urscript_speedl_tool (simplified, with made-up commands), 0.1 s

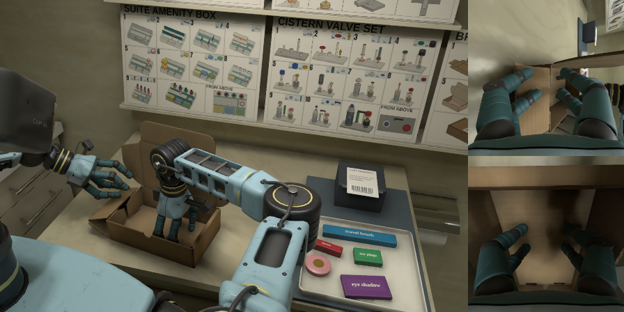R -120 672 685, 0 100 0, -38 0 -92, 52, tips 19 -34 131, 19 34 131, -19 34 131, -19 -35 131. L -271 614 790, 83 55 10, 56 -80 -23, 39, tips 19 29 131, 19 -27 131, -19 -14 127, -19 27 131. Base. Camera 690, 1 55 84, 100 -2 0

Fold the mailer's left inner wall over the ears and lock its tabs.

right: speedl(in_tool([0.003, -0.004, 0.002, 0.00, 0.00, 0.00]), a=5)
right: rq_move(122)
right: set_thumb([0.000, 0.000, 0.000])
right: set_index([0.000, 0.000, 0.000])
right: set_middle([0.000, 0.000, 0.000])
right: set_ring([0.000, 0.000, 0.000])
left: speedl(in_tool([-0.013, 0.030, 0.031, 0.54, 0.24, 0.29]), a=5)
left: rq_move(162)
left: set_thumb([0.000, 0.000, 0.000])
left: set_index([0.000, 0.000, 0.000])
left: set_middle([0.000, -0.032, 0.000])
left: set_ring([0.000, 0.000, 0.000])
set_base([0.000, 0.000, 0.00])
